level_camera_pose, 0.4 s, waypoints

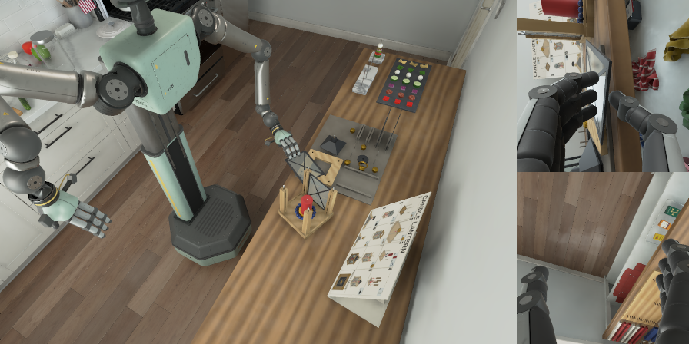R -554 764 411, 1 100 0, 100 -1 -8, 126, tips 0 -75 145, 23 74 147, 0 74 147, -23 74 147. L 102 1164 971, 45 25 -86, -11 97 23, 13, tips 0 16 144, 23 -14 146, 0 -14 146, -23 -13 147. Base. Camera 1188, -5 80 60, 100 6 0
R362691353501600500600499492126t500500500i500500500m500500500r500500500 L525791493545525414489597523013t500500500i500500500m500500500r500500500 B500500500

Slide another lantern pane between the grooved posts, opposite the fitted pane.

L526791493545525414489597523001t500494500i500508500m500506500r500508500 B501500500
